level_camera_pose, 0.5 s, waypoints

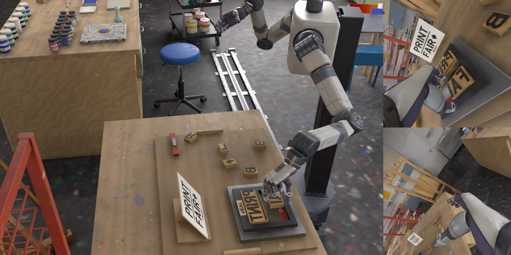R 160 732 1879, -26 14 -95, -89 35 29, 96, tips 15 -12 123, 21 106 124, 4 106 125, -13 107 122, -28 104 102. L 280 1027 992, 9 92 -37, 99 -6 9, 38, tips 14 -10 124, 14 -81 125, 7 -45 64, -10 -43 56, -22 -42 51. Base. Camera 1092, -1 58 81, 100 2 0
R540683720474514405411535529096t500500500i500500500m500500500r500500500l500500500 L570757498509592463599494509038t500500500i500500500m500500500r500500500l500500500 B500500500

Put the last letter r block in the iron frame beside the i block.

L558747515505594466598503521049t500506500i501491500m500501510r500503509l501503508
